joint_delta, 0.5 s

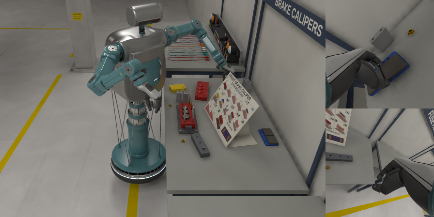R joints 78 53 -35 84 66 -90 6, 584 -392 317, 0 0 -100, 98 18 0, 9, tips 15 30 124, 15 64 126, 6 43 74. L joints 65 97 -97 98 37 -32 84, 360 633 29, 1 1 -100, -73 -68 -1, 47, tips 15 -15 125, 24 -76 125, 6 -76 126. Torso joints 299. Base. Camera 1457 -1223 1074, -59 61 -53, 71 70 1

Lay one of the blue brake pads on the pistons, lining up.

R499501500499500501499499t500500500i500499499m500500500 L522559571680516349504485t502470493i499516497m499516496 B500500500
